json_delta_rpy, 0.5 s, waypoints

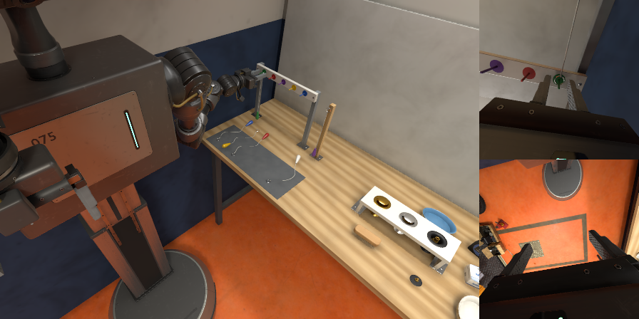R 292 -121 558, 0 0 -100, 0 100 0, 110. L -182 836 288, 6 100 -4, -100 6 0, 33. Base. Camera 585 -63 883, -49 50 -71, 69 72 3

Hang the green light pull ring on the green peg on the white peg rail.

{"right": {"position": {"x": 0.2, "y": -0.3, "z": -0.1}}, "left": {"position": {"x": -2.1, "y": -30.8, "z": 0.9}, "rotation": {"roll": 0.1, "pitch": 0.0, "yaw": 0.7}}, "base": {"forward": 0.0, "left": 0.0, "turn_left": -0.1}}
